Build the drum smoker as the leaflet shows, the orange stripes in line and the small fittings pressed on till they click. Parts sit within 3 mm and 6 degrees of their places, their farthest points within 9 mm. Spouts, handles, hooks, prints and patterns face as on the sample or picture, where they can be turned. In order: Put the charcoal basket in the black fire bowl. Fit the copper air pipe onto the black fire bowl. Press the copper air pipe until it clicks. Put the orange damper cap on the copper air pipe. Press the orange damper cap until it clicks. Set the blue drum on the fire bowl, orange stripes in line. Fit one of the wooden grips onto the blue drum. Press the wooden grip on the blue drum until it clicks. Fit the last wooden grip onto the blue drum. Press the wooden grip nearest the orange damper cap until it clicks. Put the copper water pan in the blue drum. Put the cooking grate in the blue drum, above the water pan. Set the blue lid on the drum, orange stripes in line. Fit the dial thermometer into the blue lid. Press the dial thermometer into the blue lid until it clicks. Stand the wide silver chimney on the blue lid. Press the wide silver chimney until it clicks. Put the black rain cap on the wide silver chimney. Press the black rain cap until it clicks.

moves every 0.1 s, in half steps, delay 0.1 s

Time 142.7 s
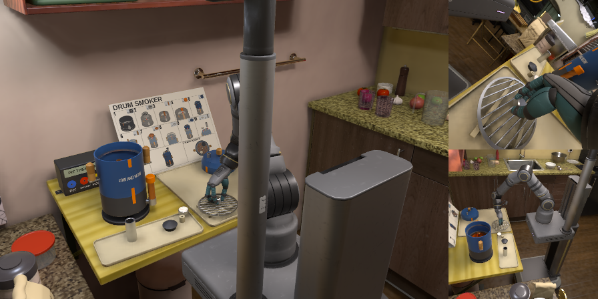C526 R496673515500600500418500443014t513524605i521549606m506552605e514570479

R502496501t501508498i499497499m500499499
R502492501t501514497i499494498m499497498
R500480500t501515496i499493498m499495498e495492490
R500466500t501513496i498492497
R500440500500502500500m500494497
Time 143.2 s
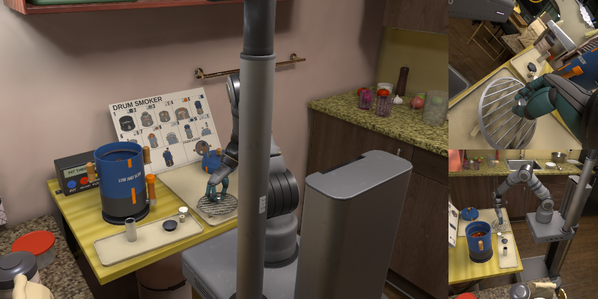C526 R496672515500600500418500443011t512526605i521548606m505552605e514569478

R502416501500508500500t502511497i498493498
R500392500500518500500t502512496m500493497
R500378500500528500500m500494498
R500372500500536500500i499493497
R497372501499538502500
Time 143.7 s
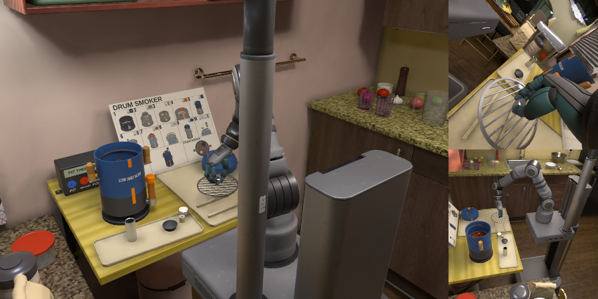C526 R496648515500600500411500454011t513526604i520548606m505552605e520558462

R486378500499538502500
R469388500500536500500
R439408500500536500500
R411430496500536500500
R387456496499538502500
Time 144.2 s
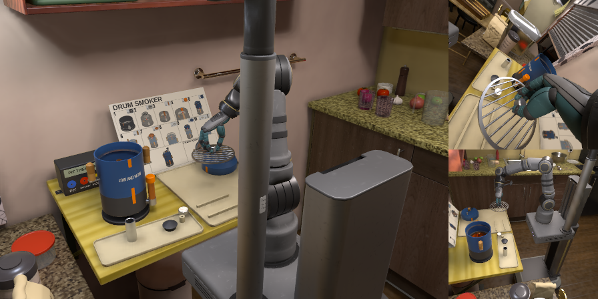C526 R491624515500600501402500480011t513526604i521547605m505552605e525553449

R378474495499538502500
R374486495499538502500
R371492496500538500500
R369494494500538500500
R369494494502538501500
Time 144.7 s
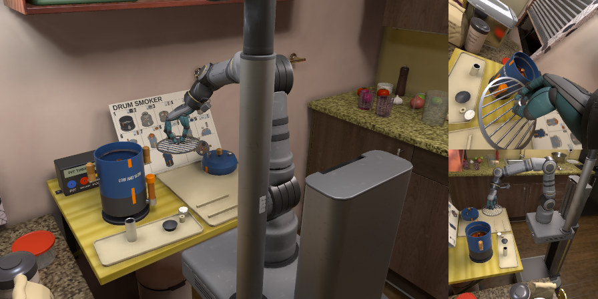C526 R460617513501600500401501514011t513526604i521547605m505552605e522553446

R369494494502540501500
R371494496502538501500
R378498495501532503500
R390504495501526503500
R417514498
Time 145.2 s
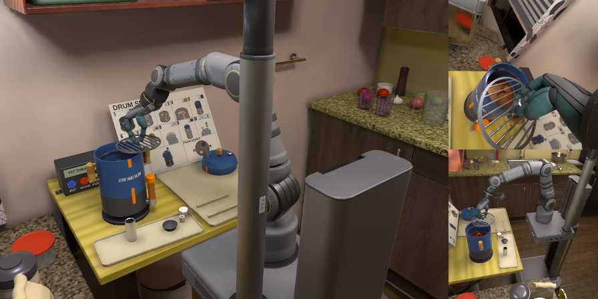C526 R430616511500600500409500541011t513526604i521547605m505552605e510556451

R443520500500508500500
R473518502
hold
R499500502502500501500
R502500501t501512497m500493497
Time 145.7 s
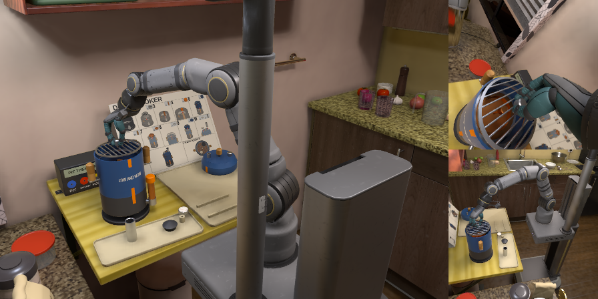C526 R420619511500600500411500546011t513526604i521547605m505552605e505559453

hold
hold
R502500501503498502500
R500502500506494506500
R501506498
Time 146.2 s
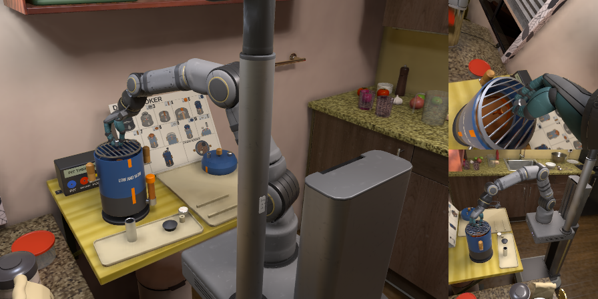C526 R420619511499600501411499546011t512526605i521547605m506552605e505559453

R502510501
R500518500
R500524500
R502526501
R502526501
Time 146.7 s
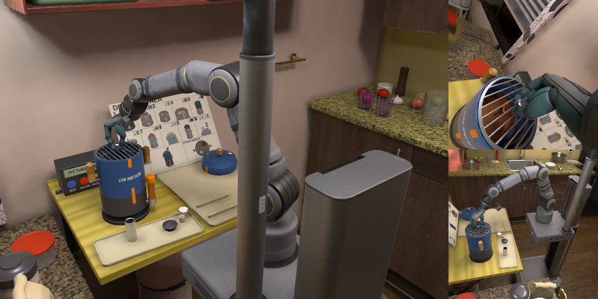C526 R420623511497600503410496544011t512526605i521547605m506552605e505559453

R502522501
R502516501
R502510501
hold
hold
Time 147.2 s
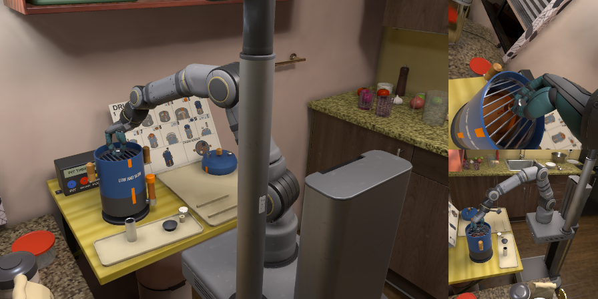C526 R420627511497600503410496544011t512526605i521547605m506552605e505559454

R501500503t502509498i498496499m499495498
R501498503t501503499i499499499m500498499
R501494503t500499500i500501500m500501500
R502488501t500499500
R502470501t500498500i500502500m500502500
R505454503t500498500i500502500m500503500
R514448516500502500500t500495500i500507500m500506500
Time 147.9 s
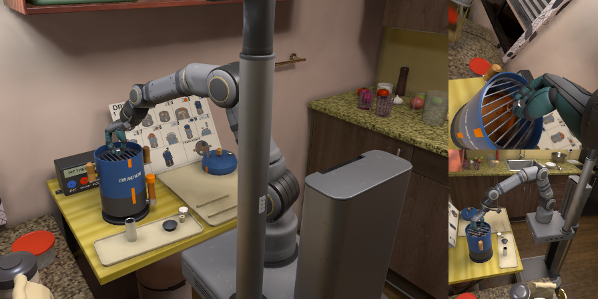C526 R420625511497600503410496544015t512524605i521549605m506553605e505559454

R529454530500506500500t500491500i500514500m500510500
R550476552500514500500t500487500i500517500m500514500
R568500568498522499500t500491500m500509500
R582522581498528499500
R587536584498530499500
